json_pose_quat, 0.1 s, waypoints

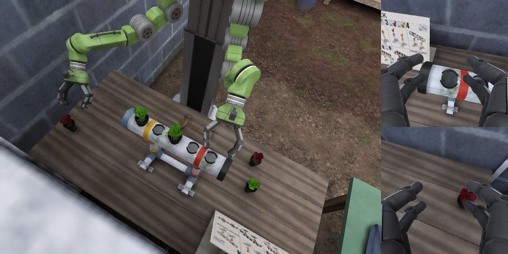R 644 -303 993, 72 26 -64, 35 -94 2, 66, tips 19 -41 147, 18 41 146, -18 41 146, -18 -40 147. L 607 346 1165, 78 12 -62, 15 -99 0, 65, tips 18 41 146, 18 -41 146, -18 -40 146, -18 41 146. Base. Camera 935 349 1825, -46 -16 -87, -46 88 8
{"right": {"position": [0.644, -0.303, 0.993], "rotation": [0.068, -0.890, -0.164, -0.419], "gripper": 0.066, "thumb": [0.019, -0.041, 0.147], "index": [0.018, 0.041, 0.146], "middle": [-0.018, 0.041, 0.146], "ring": [-0.018, -0.040, 0.147]}, "left": {"position": [0.607, 0.346, 1.165], "rotation": [0.034, -0.897, -0.066, -0.436], "gripper": 0.065, "thumb": [0.018, 0.041, 0.146], "index": [0.018, -0.041, 0.146], "middle": [-0.018, -0.040, 0.146], "ring": [-0.018, 0.041, 0.146]}, "base": [0.000, 0.000, 0.000]}

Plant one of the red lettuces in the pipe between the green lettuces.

{"right": {"position": [0.631, -0.360, 0.948], "rotation": [0.057, -0.892, -0.134, -0.429], "ring": [-0.018, -0.041, 0.147]}, "left": {"position": [0.607, 0.347, 1.164], "rotation": [0.028, -0.898, -0.062, -0.436], "gripper": 0.066, "middle": [-0.018, -0.041, 0.146]}}
